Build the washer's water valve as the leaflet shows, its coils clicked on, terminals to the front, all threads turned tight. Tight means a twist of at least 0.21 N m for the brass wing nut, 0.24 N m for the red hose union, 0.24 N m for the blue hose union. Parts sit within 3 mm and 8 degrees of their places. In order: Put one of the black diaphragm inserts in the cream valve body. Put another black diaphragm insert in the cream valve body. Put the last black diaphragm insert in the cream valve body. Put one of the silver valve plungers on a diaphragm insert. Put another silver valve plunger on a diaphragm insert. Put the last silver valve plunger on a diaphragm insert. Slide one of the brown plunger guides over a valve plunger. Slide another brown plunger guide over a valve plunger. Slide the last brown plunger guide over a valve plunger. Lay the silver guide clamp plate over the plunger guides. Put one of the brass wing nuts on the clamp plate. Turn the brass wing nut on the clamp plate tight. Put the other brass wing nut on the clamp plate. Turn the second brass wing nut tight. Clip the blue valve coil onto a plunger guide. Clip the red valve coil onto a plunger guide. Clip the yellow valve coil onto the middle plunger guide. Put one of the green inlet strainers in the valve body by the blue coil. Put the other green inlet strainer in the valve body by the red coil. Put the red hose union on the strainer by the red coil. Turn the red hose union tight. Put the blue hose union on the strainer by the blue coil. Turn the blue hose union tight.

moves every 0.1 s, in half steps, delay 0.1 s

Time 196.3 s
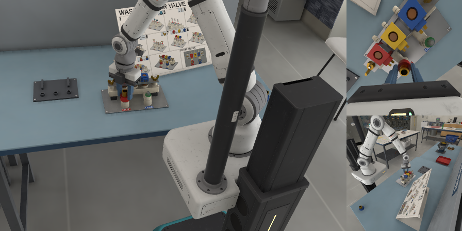C541 R471711518500600500586500450034e517577488

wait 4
R502500499
hold
hold
R502500499500504500510
R502500499500504500508
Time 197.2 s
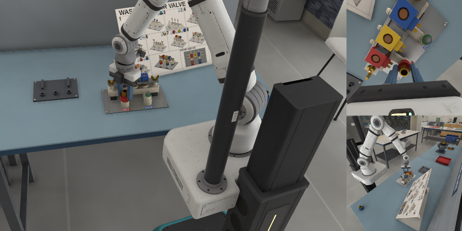C541 R471711519500600500584500445034e517577488

hold
hold
hold
hold
